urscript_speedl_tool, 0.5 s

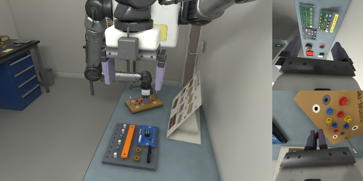R 65 693 1070, 0 100 0, 3 0 100, 10. L -4 172 351, 0 100 0, 97 0 -24, 94. Base. Camera 779, 0 50 87, 100 0 0

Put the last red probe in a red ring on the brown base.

speedl(in_tool([-0.059, 0.118, 0.023, 0.00, 0.00, 0.00]), a=5) # right
rq_move(237) # right
speedl(in_tool([0.000, 0.000, 0.000, 0.00, 0.00, 0.00]), a=5) # left
rq_move(0) # left
set_base([0.000, 0.000, 0.000])
